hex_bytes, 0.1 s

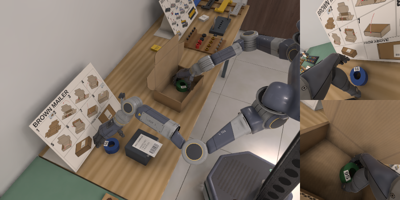R 163 1042 1053, 0 100 0, -82 0 57, 66, tips 16 6 125, 21 87 125, 4 89 125, -12 84 121, -27 85 109. L -199 984 666, -1 100 0, 97 1 25, 96, tips 15 12 123, 21 -106 124, 4 -106 125, -13 -107 122, -28 -105 102. Base. Camera 1063, -1 74 67, 100 2 0

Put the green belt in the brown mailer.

7F880080180080080075F800800800800800800800800800800800800800800800800800800800800800000800800800800800800800800800800800800800800800800800800
